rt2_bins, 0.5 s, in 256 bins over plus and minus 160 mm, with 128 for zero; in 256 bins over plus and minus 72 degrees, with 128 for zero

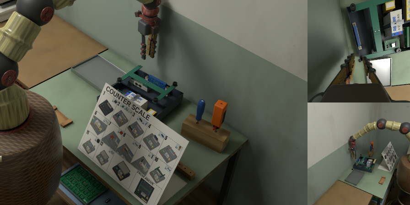R 752 -235 175, 0 -1 -100, -89 46 0, 28. Base. Camera -845 -790 1367, 72 22 -66, 36 -93 8

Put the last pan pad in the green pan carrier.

0 149 177 63 127 128 130 202 128 128 128
